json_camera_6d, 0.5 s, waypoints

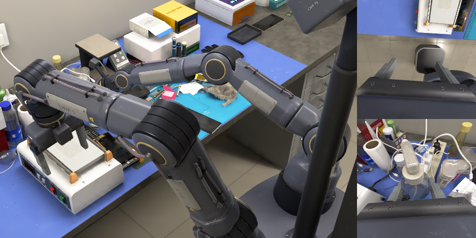R -324 -62 1647, -77 29 57, 31 -61 73, 56. L -259 84 1147, 9 71 69, 72 -53 45, 94. Camera 1847, 1 -77 -64
{"right": {"position": [-0.324, -0.062, 1.647], "rotation": [-0.557, -0.738, -0.380, 0.306, -0.609, 0.732], "gripper": 0.056}, "left": {"position": [-0.259, 0.084, 1.147], "rotation": [-0.692, -0.454, 0.561, 0.716, -0.532, 0.453], "gripper": 0.094}}

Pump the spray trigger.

{"right": {"position": [-0.267, -0.076, 1.587], "rotation": [-0.581, -0.670, -0.463, 0.129, -0.637, 0.760], "gripper": 0.046}, "left": {"position": [-0.236, 0.029, 1.237], "rotation": [-0.640, -0.476, 0.604, 0.686, -0.708, 0.169], "gripper": 0.011}}
